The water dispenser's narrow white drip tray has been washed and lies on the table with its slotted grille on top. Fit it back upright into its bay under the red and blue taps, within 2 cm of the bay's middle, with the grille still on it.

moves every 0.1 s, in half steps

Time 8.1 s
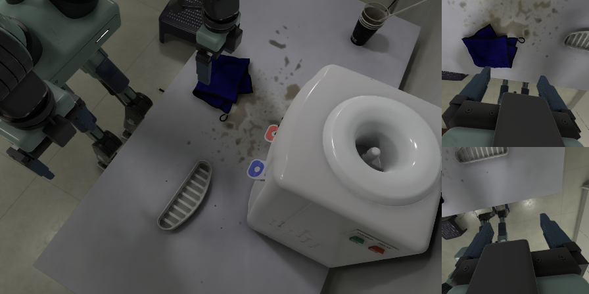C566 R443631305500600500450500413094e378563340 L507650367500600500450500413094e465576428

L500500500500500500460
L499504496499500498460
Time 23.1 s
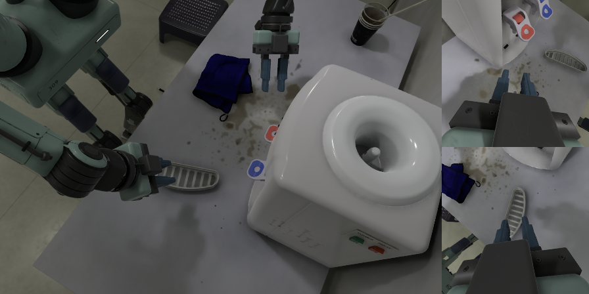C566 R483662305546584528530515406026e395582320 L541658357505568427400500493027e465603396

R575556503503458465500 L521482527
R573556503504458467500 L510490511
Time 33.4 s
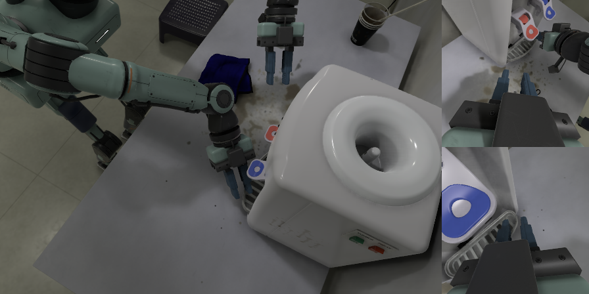C566 R526683301532564430409500459022e439614336 L544655360506568427400500492027e467603398

R499498503
hold
hold
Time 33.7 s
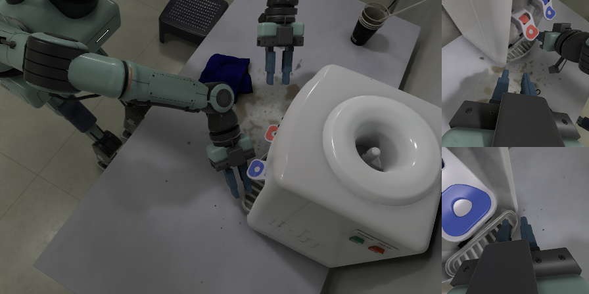C566 R525683301532564430409500459022e439614336 L544655360506568427400500492027e467603398

hold
R494494506500500500540
R484484516500500500540
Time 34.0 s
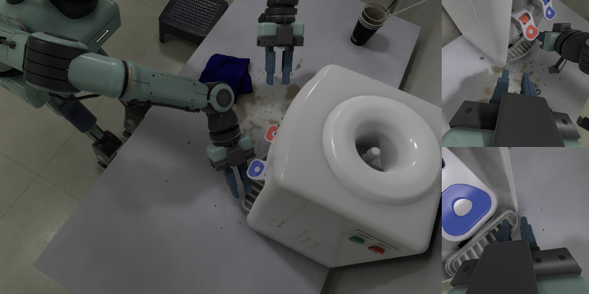C566 R525683302532564430409500459022e439614336 L544655360506568427400500492027e467603398

R465468535500500500540
R449454551500500500532
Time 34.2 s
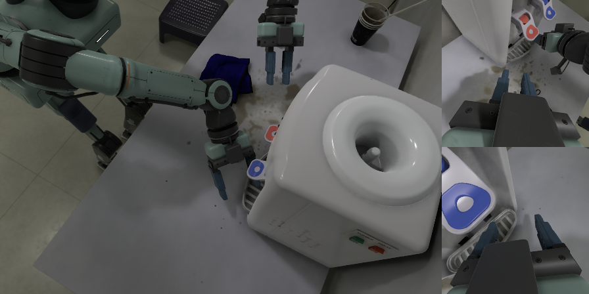C566 R524682303532564430409500459074e438611336 L544655360506568427400500492027e467603398

R439444563
R435440566
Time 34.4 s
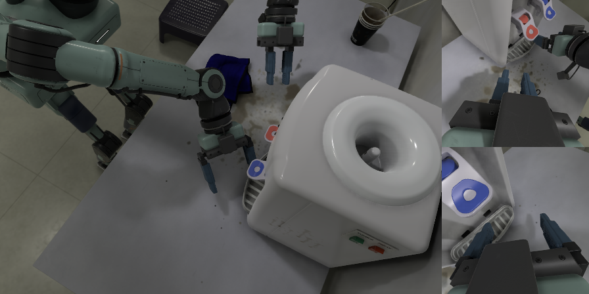C566 R520679307532564430409500459094e435605336 L544655360506568427400500492027e467603398

R443450557
R456462544
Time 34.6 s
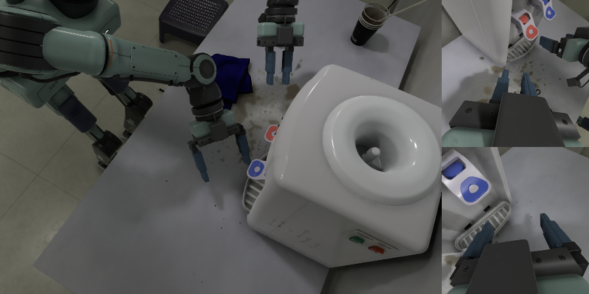C566 R514673313532564430409500458094e432599336 L544655360506568427400500492027e467603398

R473478526
hold
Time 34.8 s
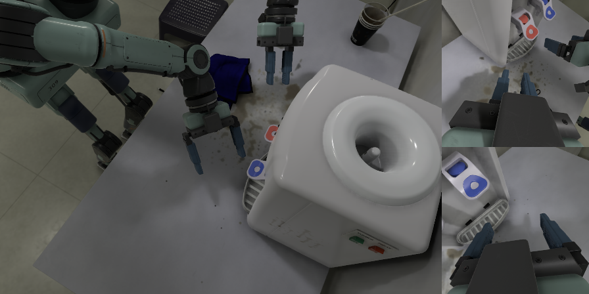C566 R512671315532564430409500459094e431596336 L544655360506568427400500492027e467603398

hold
hold
